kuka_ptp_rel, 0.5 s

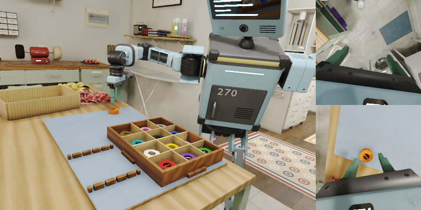R joints 102 126 -82 119 -85 85 -91, 192 -604 976, 0 0 -100, 99 -10 0, 58. L joints 9 135 32 100 -46 92 -150, 418 345 1224, 0 0 -100, 0 100 0, 110. Torso joints 434. Base. Camera 1200 -236 1278, -95 -14 -29, -17 98 8

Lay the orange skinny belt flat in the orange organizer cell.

R: PTP_REL {A1 0.14, A2 1.12, A3 -5.76, A4 -1.93, A5 -2.10, A6 -4.96, A7 -3.42}
L: PTP_REL {A1 0.31, A2 -0.03, A3 0.06, A4 -0.05, A5 0.06, A6 0.22, A7 0.00}
SET_torso({t1 -1.2})
